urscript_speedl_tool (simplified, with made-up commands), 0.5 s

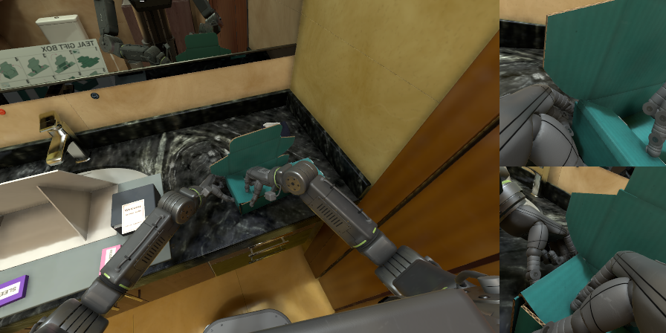R -6 573 366, -37 93 -8, -60 -17 78, 33, tips 35 -8 103, 15 39 104, 5 36 63, -9 34 56, -19 32 50. L -68 595 387, 76 63 16, 23 -3 -97, 53, tips 15 8 103, 13 -79 106, 5 -37 62, -8 -34 56, -18 -33 50. Base. Head -10 51. Camera 638, 0 78 63, 100 0 0

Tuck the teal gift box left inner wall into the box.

right: speedl(in_tool([-0.003, -0.004, 0.022, 0.00, 0.00, 0.00]), a=5)
right: rq_move(155)
right: set_thumb([0.000, 0.000, 0.000])
right: set_index([0.000, 0.000, 0.000])
right: set_middle([0.000, 0.000, 0.000])
right: set_ring([0.000, 0.000, 0.000])
right: set_little([0.000, 0.000, 0.000])
left: speedl(in_tool([0.002, 0.001, 0.002, 0.05, 0.00, -0.04]), a=5)
left: rq_move(94)
left: set_thumb([0.000, 0.000, 0.000])
left: set_index([0.000, -0.002, 0.000])
left: set_middle([0.000, 0.000, 0.000])
left: set_ring([0.000, 0.000, 0.000])
left: set_little([0.000, 0.000, 0.000])
set_base([0.000, 0.000, 0.000])
set_head([0.00, 0.00])
